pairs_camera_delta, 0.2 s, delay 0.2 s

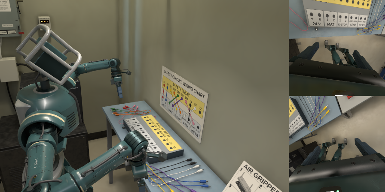R -19 295 860, 4 72 69, 19 67 -71, 110. L -157 -5 1509, 15 98 14, 18 11 -98, 110. Base. Camera 1774, 3 -91 -42

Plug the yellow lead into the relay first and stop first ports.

R: position x=+1 y=+0 z=+1 rotation rx=-0.1 ry=-0.1 rz=+0.1 | L: position x=+1 y=+0 z=+2 rotation rx=-0.1 ry=+0.0 rz=+0.1 | base forward=+50 left=+54 turn_left=+3.9
